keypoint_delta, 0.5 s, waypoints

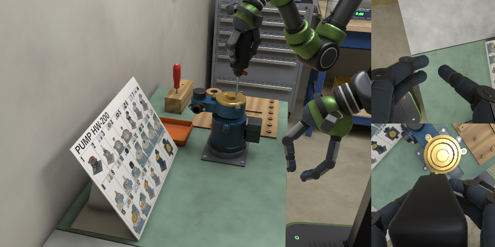R 164 380 1007, -8 99 7, 75 1 66, 36, tips 0 -27 145, 12 26 146, -12 27 146. L 233 447 568, -36 91 -23, -83 -20 51, 13, tips 0 15 145, 12 -14 147, -12 -15 147. Base. Camera 740, 1 52 85, 100 -2 0

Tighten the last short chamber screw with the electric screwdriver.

R438494557512500515494499491t500522493i500482494m500482495 L500500501504501497496499501t500499499i500500500m500500500 B500500500
